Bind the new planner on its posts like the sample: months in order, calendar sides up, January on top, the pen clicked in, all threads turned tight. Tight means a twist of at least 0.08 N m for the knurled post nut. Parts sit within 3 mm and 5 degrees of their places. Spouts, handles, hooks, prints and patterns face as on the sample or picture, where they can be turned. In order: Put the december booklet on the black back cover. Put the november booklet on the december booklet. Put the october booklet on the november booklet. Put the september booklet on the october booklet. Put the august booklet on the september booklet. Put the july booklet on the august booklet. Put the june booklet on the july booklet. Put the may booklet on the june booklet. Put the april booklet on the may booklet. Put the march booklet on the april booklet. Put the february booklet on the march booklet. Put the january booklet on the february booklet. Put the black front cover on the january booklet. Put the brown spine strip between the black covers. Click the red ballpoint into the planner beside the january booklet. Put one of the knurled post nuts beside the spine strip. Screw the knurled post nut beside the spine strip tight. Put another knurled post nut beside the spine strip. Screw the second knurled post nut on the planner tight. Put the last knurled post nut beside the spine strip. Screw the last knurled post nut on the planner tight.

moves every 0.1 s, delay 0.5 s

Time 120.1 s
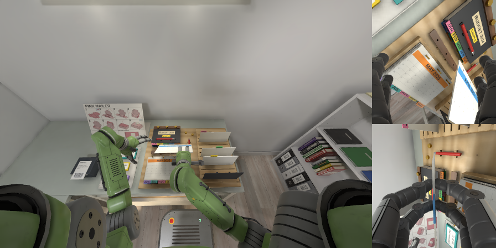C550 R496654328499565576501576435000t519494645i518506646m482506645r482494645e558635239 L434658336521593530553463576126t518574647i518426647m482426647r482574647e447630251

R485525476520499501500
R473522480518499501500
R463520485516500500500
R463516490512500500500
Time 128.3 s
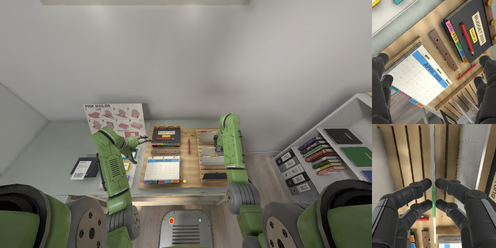C550 R550672346500600500502500400002t519490646i518509647m482509647r482491646e549624270 L434658336521593530553463576126t518574647i518426647m482426647r482574647e447630251

R500497499m500458465
R500488499i500458465
R499478499
R493470499
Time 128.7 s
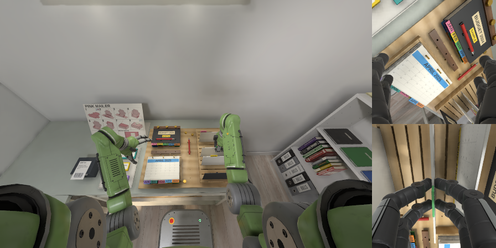C550 R550672346500600500502500400000t519493646i518506646m482506646r482493646e549624270 L434658336521593530553463576126t518574647i518426647m482426647r482574647e447630251

R483468498501500500500
R467473497502500500500
R454479496502500500500
R448482496503500500500
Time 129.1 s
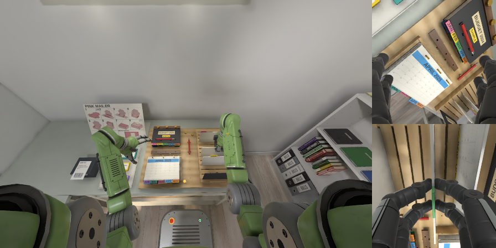C550 R550669346500600500502500400000t519493645i518506646m482506646r482493645e549622270 L434658336521593530553463576126t518574647i518426647m482426647r482574647e447630251

R446482496503500500500e485490500 Le500501501
R446482496503500501500e485488503
R446482496503500501500e483489504 Le500501500
R447483496503500501500e482492507
